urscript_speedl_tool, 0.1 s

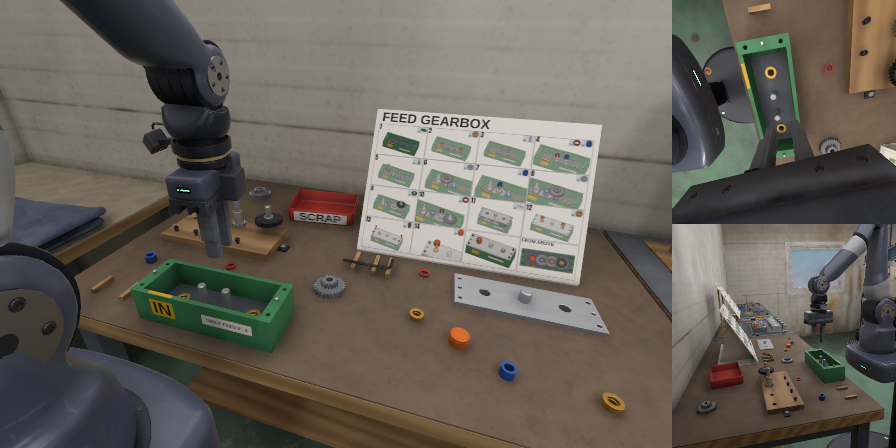R -162 262 415, 0 100 1, 15 -1 99, 22. Base. Camera 394, 1 48 88, 100 -2 0

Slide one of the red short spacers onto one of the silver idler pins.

speedl(in_tool([0.042, 0.161, 0.040, 0.03, 0.01, -1.20]), a=5)
rq_move(165)
set_base([0.000, 0.000, 0.00])
